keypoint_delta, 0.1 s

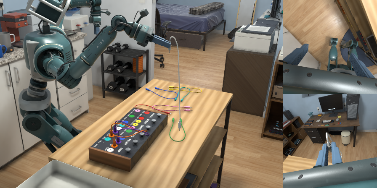R 106 320 1210, 92 37 -11, -13 1 -99, 11. L -287 469 2007, 0 100 0, 25 0 -97, 110. Base. Camera 1621, 0 41 91, 100 -1 0

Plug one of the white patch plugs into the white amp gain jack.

R500500500498500489501499510 L500500500 B500500500
